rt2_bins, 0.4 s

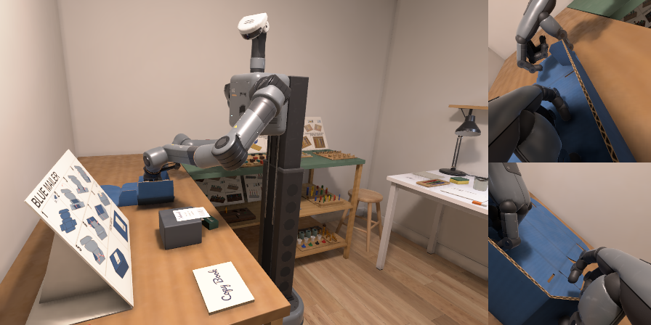R 466 -224 33, 23 2 -97, 97 12 23, 28, tips 17 15 108, 27 77 109, 6 44 79, -13 40 66. L 477 -53 2, 0 0 -100, -12 99 0, 28, tips 17 -16 108, 27 -76 109, 6 -44 75, -13 -40 66. Base. Camera 552 1111 452, -37 -89 -25, -93 37 4

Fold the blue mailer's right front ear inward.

0 138 150 137 127 139 148 181 128 128 128 128 128 128 128 128 127 128 128 128 128 128 128 128 128 128 173 128 127 129 128 127 128 128 128 128 128 128 128 128 128 128
